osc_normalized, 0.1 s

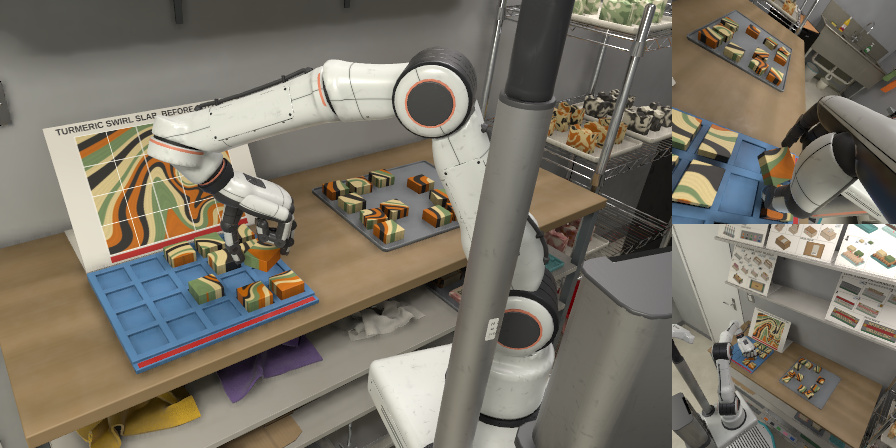R 412 324 96, 2 -1 -100, 6 -100 1, 44, tips 23 21 176, 21 110 178, 9 63 94, -14 59 84, -30 58 76. Base. Camera -507 507 724, 80 -29 -52, -32 -95 4

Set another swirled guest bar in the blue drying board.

[-0.078, 0.115, -0.006, -0.003, 0.000, -0.175, 0.58, -0.009, 0.001, 0.004, 0.000, 0.000, 0.000, 0.000, 0.000, 0.000, 0.000, 0.000, 0.000, 0.000, 0.000, 0.000, 0.000, 0.000, 0.000]
